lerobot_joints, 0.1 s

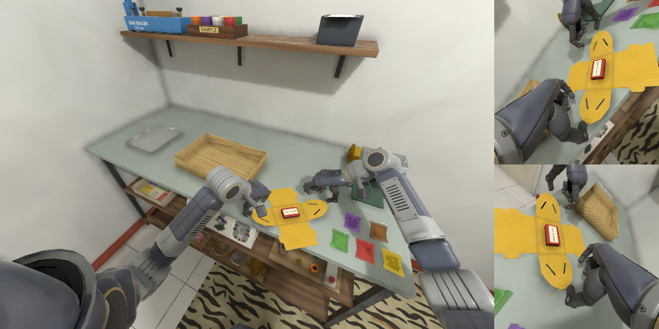R joints 27 59 -50 62 74 -83 -59, 588 -126 840, 3 0 -100, 21 98 1, 34, tips 18 14 113, 15 83 114, 6 43 74, -10 40 67, -21 39 60. L joints 32 34 -55 108 27 -87 5, 486 85 841, 3 3 -100, -86 51 -1, 35, tips 18 -13 112, 15 -83 114, 6 -43 75, -10 -40 66, -21 -39 59. Torso joints 498. Base. Camera 116 21 1371, 72 19 -66, 25 -97 0
{"right_j1.pos": 26.8, "right_j2.pos": 59.5, "right_j3.pos": -49.6, "right_j4.pos": 61.7, "right_j5.pos": 73.9, "right_j6.pos": -83.5, "right_j7.pos": -59.0, "right_grip.pos": 36, "right_thumb_x.pos": 17.8, "right_thumb_y.pos": 14.1, "right_thumb_z.pos": 112.5, "right_index_x.pos": 15.3, "right_index_y.pos": 83.0, "right_index_z.pos": 114.0, "right_middle_x.pos": 6.4, "right_middle_y.pos": 43.4, "right_middle_z.pos": 74.3, "right_ring_x.pos": -10.0, "right_ring_y.pos": 40.1, "right_ring_z.pos": 66.5, "right_little_x.pos": -21.3, "right_little_y.pos": 39.1, "right_little_z.pos": 60.1, "left_j1.pos": 31.9, "left_j2.pos": 33.7, "left_j3.pos": -54.8, "left_j4.pos": 107.8, "left_j5.pos": 27.1, "left_j6.pos": -86.5, "left_j7.pos": 4.7, "left_grip.pos": 36, "left_thumb_x.pos": 17.8, "left_thumb_y.pos": -13.3, "left_thumb_z.pos": 112.4, "left_index_x.pos": 15.0, "left_index_y.pos": -82.7, "left_index_z.pos": 114.3, "left_middle_x.pos": 5.7, "left_middle_y.pos": -43.3, "left_middle_z.pos": 74.6, "left_ring_x.pos": -10.3, "left_ring_y.pos": -39.8, "left_ring_z.pos": 65.6, "left_little_x.pos": -21.5, "left_little_y.pos": -39.0, "left_little_z.pos": 59.5, "t1.pos": 498.2, "forward.pos": 0.0, "left.pos": 0.0, "turn_left.pos": 0.0}

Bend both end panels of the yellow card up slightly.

{"right_j1.pos": 23.2, "right_j2.pos": 61.7, "right_j3.pos": -49.5, "right_j4.pos": 60.1, "right_j5.pos": 71.4, "right_j6.pos": -80.6, "right_j7.pos": -51.1, "right_grip.pos": 37, "right_thumb_x.pos": 16.2, "right_thumb_y.pos": 12.0, "right_thumb_z.pos": 113.0, "right_index_x.pos": 15.3, "right_index_y.pos": 83.0, "right_index_z.pos": 114.0, "right_middle_x.pos": 6.4, "right_middle_y.pos": 43.4, "right_middle_z.pos": 75.0, "right_ring_x.pos": -9.9, "right_ring_y.pos": 40.2, "right_ring_z.pos": 66.8, "right_little_x.pos": -21.0, "right_little_y.pos": 39.1, "right_little_z.pos": 60.4, "left_j1.pos": 29.4, "left_j2.pos": 33.3, "left_j3.pos": -56.7, "left_j4.pos": 112.6, "left_j5.pos": 22.0, "left_j6.pos": -90.2, "left_j7.pos": 13.5, "left_grip.pos": 38, "left_thumb_x.pos": 16.2, "left_thumb_y.pos": -11.7, "left_thumb_z.pos": 113.4, "left_index_x.pos": 15.0, "left_index_y.pos": -82.8, "left_index_z.pos": 114.3, "left_middle_x.pos": 5.7, "left_middle_y.pos": -43.3, "left_middle_z.pos": 74.5, "left_ring_x.pos": -10.3, "left_ring_y.pos": -39.8, "left_ring_z.pos": 65.4, "left_little_x.pos": -21.2, "left_little_y.pos": -39.0, "left_little_z.pos": 59.5, "t1.pos": 497.2, "forward.pos": 0.1, "left.pos": 0.1, "turn_left.pos": 0.0}
